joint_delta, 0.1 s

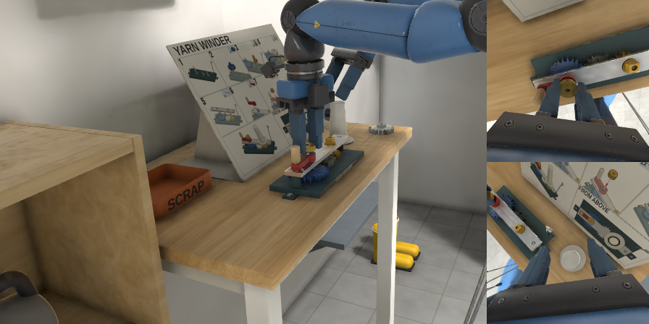R joints 2 -1 100 28 -79 123, 502 -127 123, 34 45 -83, 81 -59 1, 62. L joints -15 5 92 0 -97 168, 454 119 78, 0 0 -100, -44 -90 0, 27. Torso joints 817. Base. Camera 79 903 357, 52 -79 -33, -85 -53 -8

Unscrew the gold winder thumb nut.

L500500499500500498515 B500500500
